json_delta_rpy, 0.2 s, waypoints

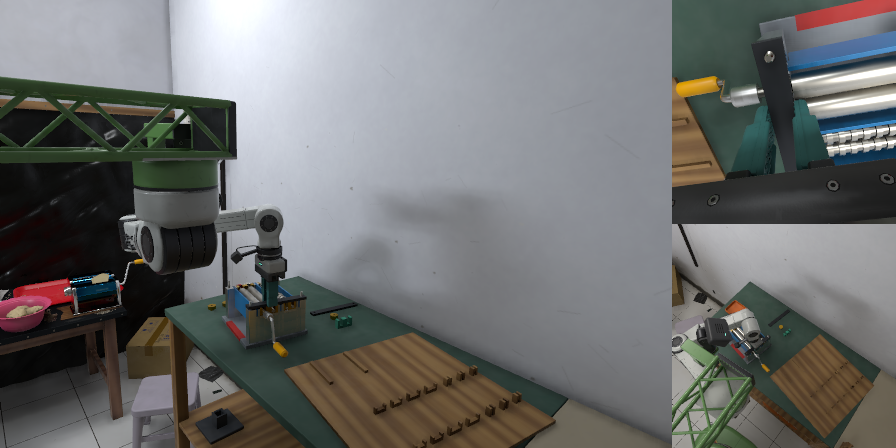R 643 138 126, 2 0 -100, 24 97 0, 21. Base. Camera -2 -701 569, 72 67 -21, 69 -73 4

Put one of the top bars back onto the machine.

{"arm": {"position": {"x": 1.1, "y": 0.9, "z": -2.5}, "rotation": {"roll": 0.1, "pitch": 1.0, "yaw": 0.2}, "grip": 0.34}, "base": {"forward": 0.4, "left": -0.3, "turn_left": 0.0}}
